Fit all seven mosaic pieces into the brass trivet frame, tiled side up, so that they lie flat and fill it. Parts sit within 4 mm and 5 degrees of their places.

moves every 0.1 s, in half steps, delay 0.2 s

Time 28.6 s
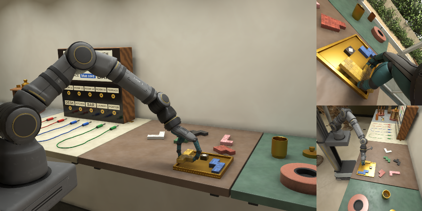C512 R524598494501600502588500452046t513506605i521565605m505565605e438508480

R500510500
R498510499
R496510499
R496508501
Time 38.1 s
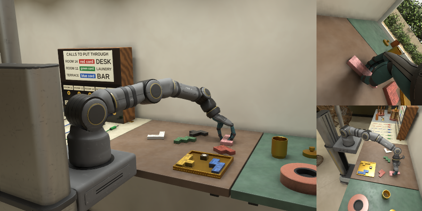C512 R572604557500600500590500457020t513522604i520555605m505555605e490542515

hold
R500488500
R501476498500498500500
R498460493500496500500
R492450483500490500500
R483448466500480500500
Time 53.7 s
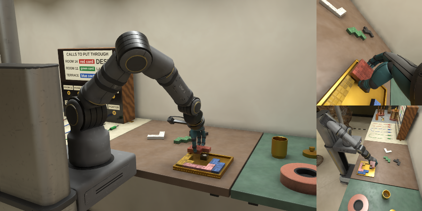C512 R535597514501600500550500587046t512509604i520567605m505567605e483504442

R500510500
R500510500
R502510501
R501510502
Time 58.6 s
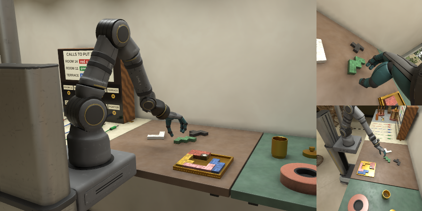C512 R516593553516598515591480535038t513514604i520565605m505565605e464490491

R457502583493542517500
R459504584491542518500
R457510583491540518500
R461518578489538518500
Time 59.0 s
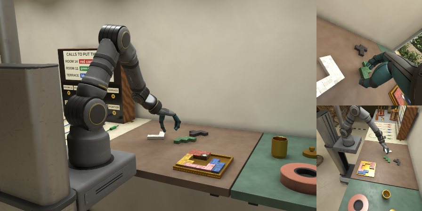C512 R509593568509599507599490510038t513514604i520565605m505565605e465495501

R465526569489534518500
R475526549490526512500
R485522531495516509500
R492512514497508503500
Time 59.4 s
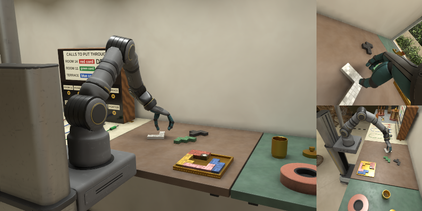C512 R503596578502600501600499493038t513514604i520565605m505565605e468506512

hold
hold
hold
hold
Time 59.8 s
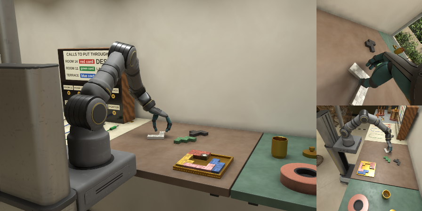C512 R502598580500600499599500490038t513514604i520565605m505565605e468508515

hold
R502498499
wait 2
R503508497502500501500
R504516493
R504524493
R503524497t500503500i500498500m500498500
R501522498t500504500m500499500
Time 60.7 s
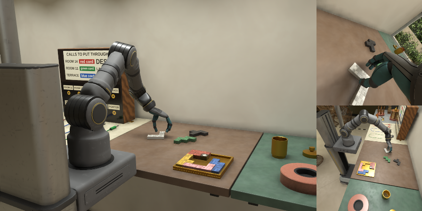C512 R502599579500600500599500490038t513514604i520565605m505565605e468509515

R500518500t501510498i500495499m500496499
Rt500502500i500499500m500499500
R500506500t500508499i500496500m500495500
Rt499497501i500501501m500500501
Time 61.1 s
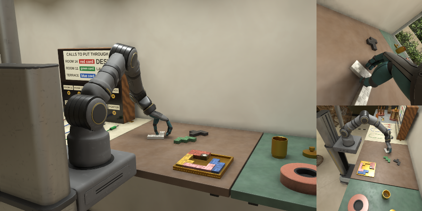C512 R502603579500600500599500490030t513520604i520561605m505562605e469510516

Rt500499500i500499500m500499500
Rt500497500i500495500m500495500
Rt500498500i500495500m500495500
Ri500495500m500495500
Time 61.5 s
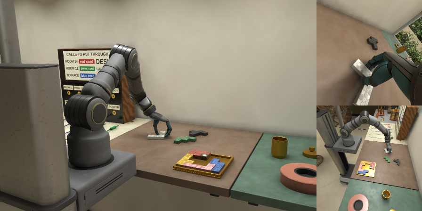C512 R502604579500600500599500490029t513519604i520560605m505561605e469510516

Ri500495500m500495500
Ri500495500m500495500
Ri500495500m500495500
Rt500504499i500498499m500499499
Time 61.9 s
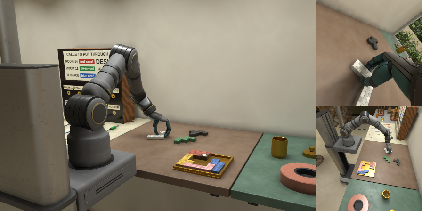C512 R502604579500600500599500490024t513518604i520554605m505554605e469510516

Rt501513498i499496499m500497498
Rt502521495i499493497m499494496
Rt502521494i498491497m499491496
Rt502521494i498489496m499490496
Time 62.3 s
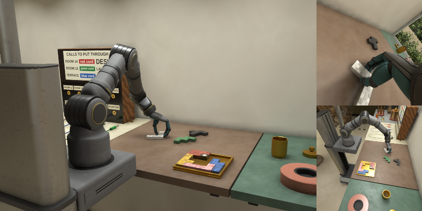C512 R502604579500600500599500490021t513519604i520553605m506553605e469510516

hold
hold
hold
R502488499
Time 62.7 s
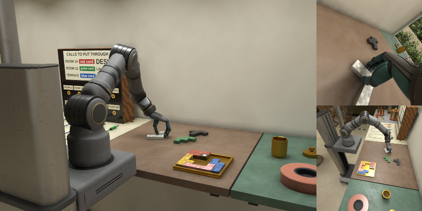C512 R502604579500600500599500490020t513520604i520553605m505552605e469510516

R503476497
R507456492501496498500
R514442481503490497500
R531436459507480492500
R546438436508472488500
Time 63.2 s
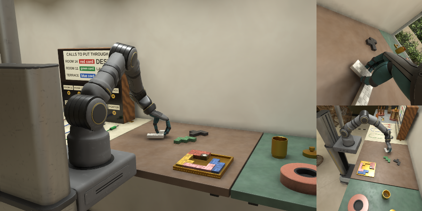C512 R503599578500600500600500491020t513520604i520552605m505552605e468507513

R560454417509464484500
R567472407509458484500
R570488402507456483500
R570496402504456485500
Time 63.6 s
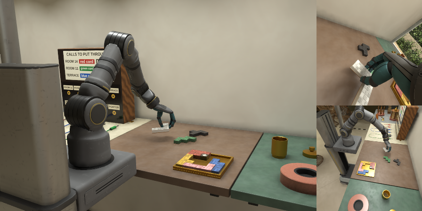C512 R512590567509599507599491510020t513520604i520552605m505552605e466495500

R570500402502456486500
R570502402497456489500
R570502402494456492500
R570502402492454493500t501521494
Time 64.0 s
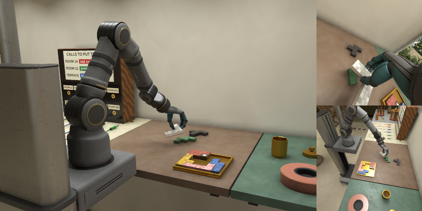C512 R523589553514598512593482531020t513520604i520552605m505552605e464490490

R570502404490454497500
R569502406488454499500
R569502406487456502500
R574500405484456504500
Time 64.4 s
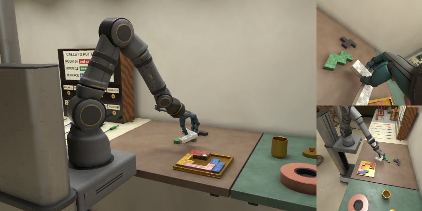C512 R534590537514598512582482555020t512520604i520552605m505552605e471490478

R577500402483456508500
R581502401485456508500e568586339
R577512406487458509500
R568522418489462509500
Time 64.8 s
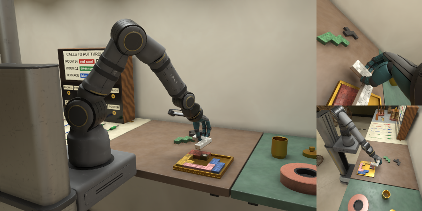C512 R547591519508600504563492577020t512520604i520552605m505552605e483498454

R547528439491472510500
R528524462494482507500
R513514483
R506506495
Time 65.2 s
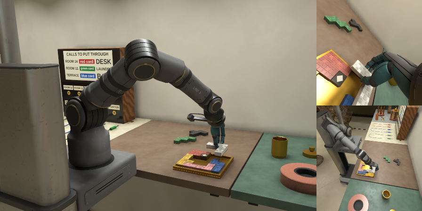C512 R556595507502600500548499588020t512520604i520552605m505552605e490512441

hold
R499500502498500499500
hold
hold
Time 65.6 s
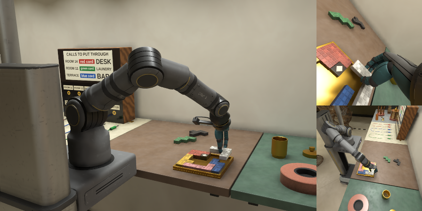C512 R557596507502600500547499588020t512520604i520552605m505552605e491513440

R499500502
R499502502498502501500
R499506502
R499508502
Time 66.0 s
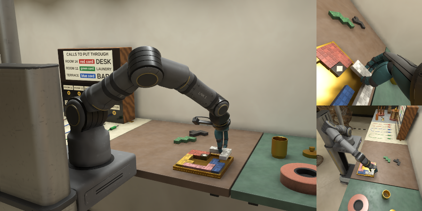C512 R556596507502600499547500588020t512520604i520552605m505552605e491513441

R498510501498500501500
R498510501
R499510502
R499508502
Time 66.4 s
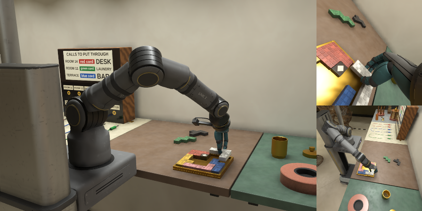C512 R556598507501600497547502588020t512520604i520552605m505552605e491513442

R500508500
R500508500
R500510500
R501510502500502500500
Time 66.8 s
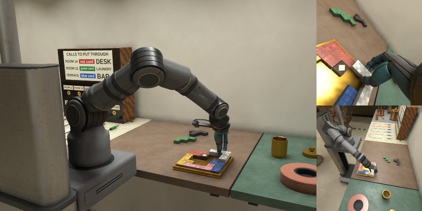C512 R556599507501600497547502588020t512520604i520552605m505552605e492514442

R501508502
hold
hold
R500500500t500521494i499490497m500491497
